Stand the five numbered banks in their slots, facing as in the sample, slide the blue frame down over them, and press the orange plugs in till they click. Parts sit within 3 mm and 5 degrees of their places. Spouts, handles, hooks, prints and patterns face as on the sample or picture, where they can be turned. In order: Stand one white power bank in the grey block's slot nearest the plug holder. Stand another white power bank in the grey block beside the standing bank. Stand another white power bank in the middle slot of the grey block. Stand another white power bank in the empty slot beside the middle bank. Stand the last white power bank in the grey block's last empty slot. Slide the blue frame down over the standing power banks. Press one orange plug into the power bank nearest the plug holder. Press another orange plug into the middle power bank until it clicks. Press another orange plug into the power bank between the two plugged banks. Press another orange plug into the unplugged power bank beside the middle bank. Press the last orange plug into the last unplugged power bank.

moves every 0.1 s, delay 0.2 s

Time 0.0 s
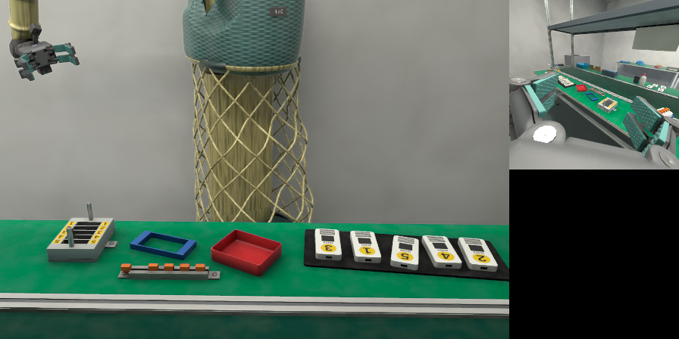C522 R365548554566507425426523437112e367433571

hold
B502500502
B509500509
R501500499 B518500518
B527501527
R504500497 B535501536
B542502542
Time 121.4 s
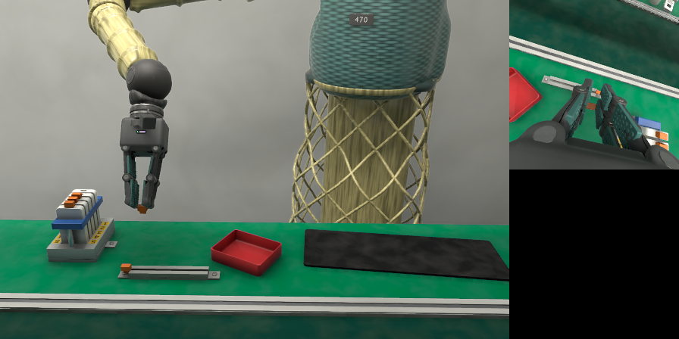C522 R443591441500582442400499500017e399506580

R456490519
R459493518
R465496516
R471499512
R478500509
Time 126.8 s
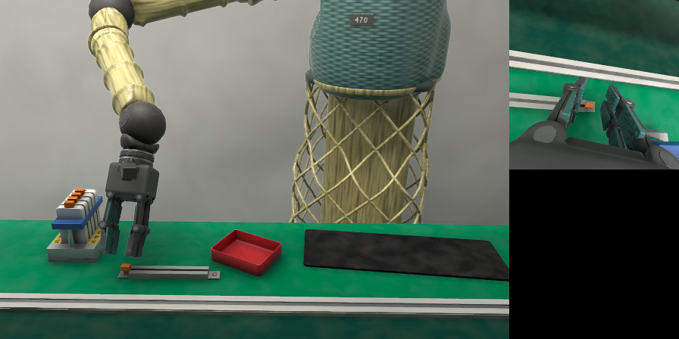C522 R442610427491582444401499516036e405517563

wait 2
R500503499500498500492
R500506499500495499500
R500509499500494499500
R500511499499495500500
R501511500
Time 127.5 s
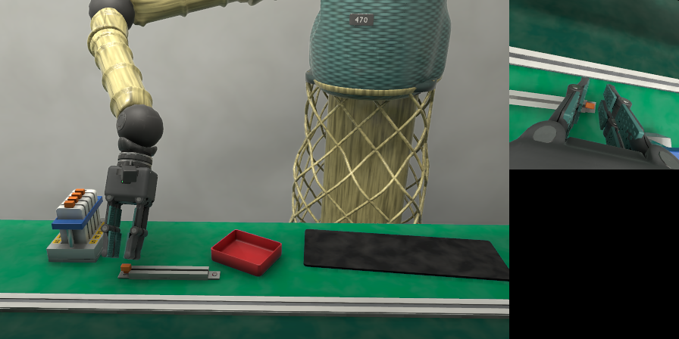C522 R442613426495582443400500509028e405517563

R501508500
R501504500
hold
hold
R500499500500500500481
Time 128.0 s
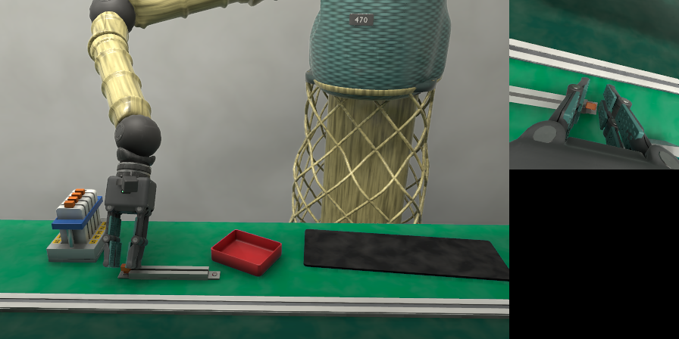C522 R442617426496582442400500508028e406519562

hold
hold
hold
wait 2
R501493500
R500485500
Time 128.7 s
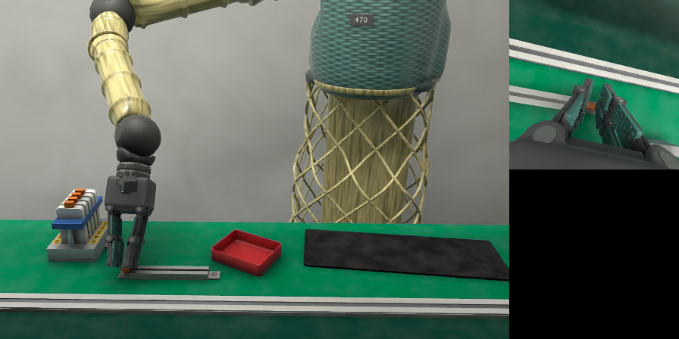C522 R442617426496582442400500508017e406519562

R499473502
R497465505501499500500
R488463514
R480466523500498500500e489483532
R474471529500498500500
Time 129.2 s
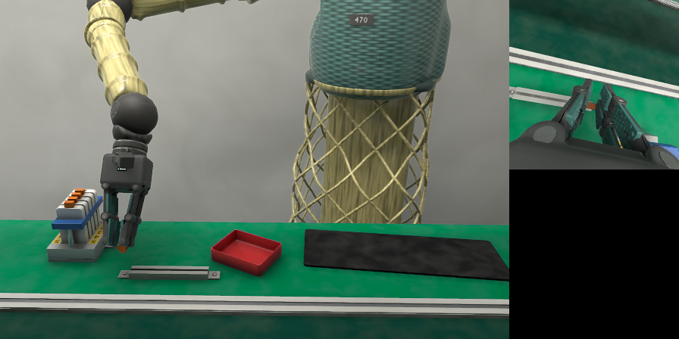C522 R439602429496582443400500507017e402510568

R471475532500498500500
R470479534500497500500
R470482534501497500500
R472486531501498500500
R476491527500498500500
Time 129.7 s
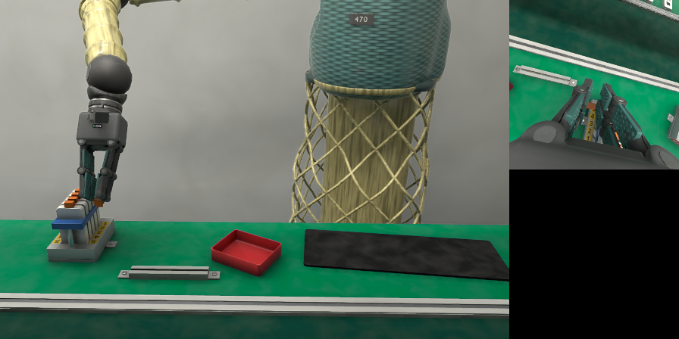C522 R423589447498582443400500502017e397502591

R481496522500498500500
R485499517
R490500511500499500500e500502514
R494501507
R498501503
